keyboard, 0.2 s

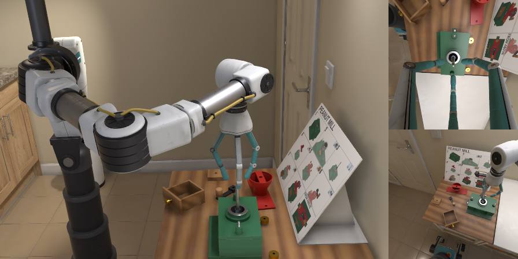R 82 583 997, 0 100 0, 87 0 -49, 50, tips 0 -31 199, 27 16 199, -27 16 199. Camera 779, -2 40 92, 100 6 0

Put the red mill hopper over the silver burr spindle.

> r1
